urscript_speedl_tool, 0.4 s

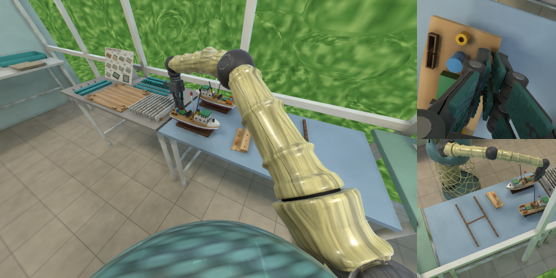R -192 484 812, 2 99 -10, 47 8 88, 4. Base. Camera 1407, 0 71 71, 100 0 0

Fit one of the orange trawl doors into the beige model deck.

speedl(in_tool([-0.003, -0.005, 0.017, -0.17, 0.15, 0.00]), a=5)
rq_move(255)
set_base([0.000, 0.000, 0.000])
